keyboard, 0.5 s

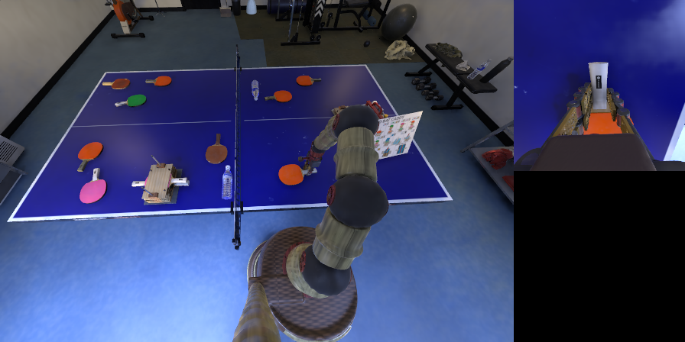R 336 992 557, 3 100 1, 16 1 -99, 29. Base. Head -3 60. Camera 1038, 0 87 49, 100 0 0

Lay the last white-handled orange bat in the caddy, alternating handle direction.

> r73 x29
